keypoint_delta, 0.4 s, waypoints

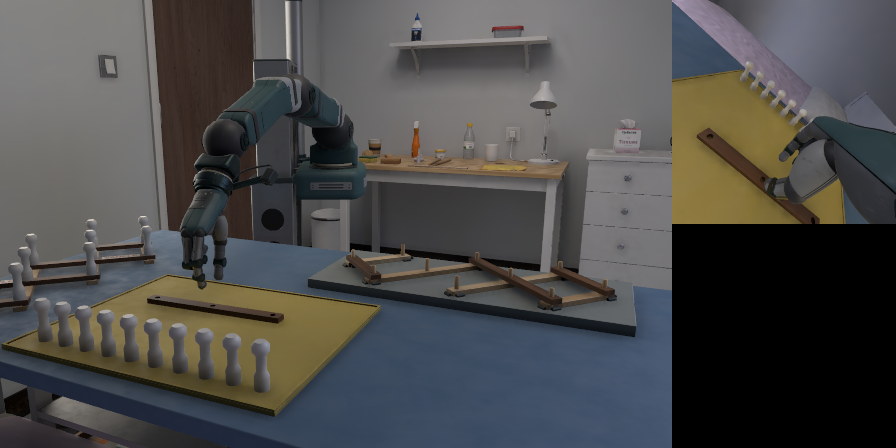R -203 281 877, 7 100 -3, -36 0 -93, 18, tips 15 24 124, 15 69 125, 7 44 74. Base. Camera 1127, 0 22 98, 100 1 0

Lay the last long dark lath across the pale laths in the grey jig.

R500537501498501494501501503t500500500i500500500m500500500 B500500500
